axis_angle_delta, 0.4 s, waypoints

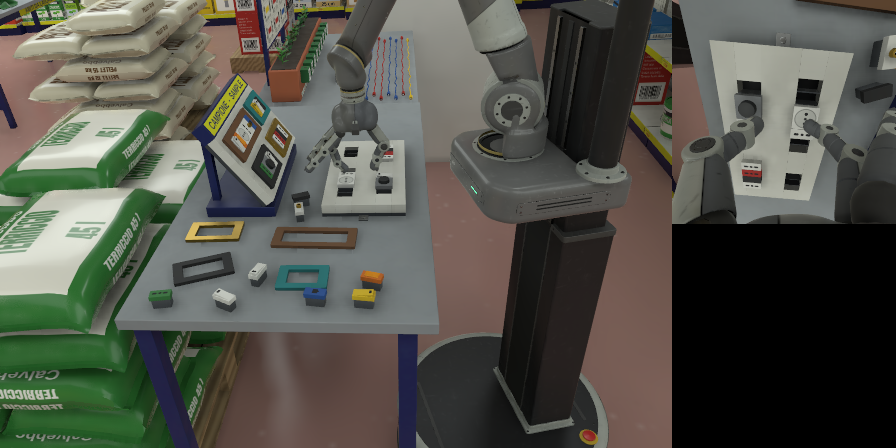R 340 -248 97, -3 0 -100, 97 -22 -3, 54, tips 0 -40 175, 30 125 157, 0 37 178, -30 125 157. Base. Camera 567 1040 773, -10 -83 -55, -98 16 -7

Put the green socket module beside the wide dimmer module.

position: 9.9 10.7 0.0; rotation: 0.02 -0.70 0.71 3.0; gripper: 5.5; thumb: 0.0 -0.1 0.0; index: 0.0 -0.1 0.0; middle: 0.0 0.0 0.0; ring: 0.0 0.0 0.0
base: 0.0 0.0 0.0
